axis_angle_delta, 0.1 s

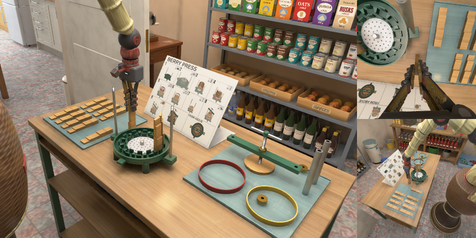R 595 275 137, 0 0 -100, -52 85 0, 7. Base. Camera 314 -773 678, 37 79 -48, 91 -40 4

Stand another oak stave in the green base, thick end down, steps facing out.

position: 0.1 -0.2 1.4; rotation: 0.08 -0.09 -0.99 1.8; gripper: 0.0
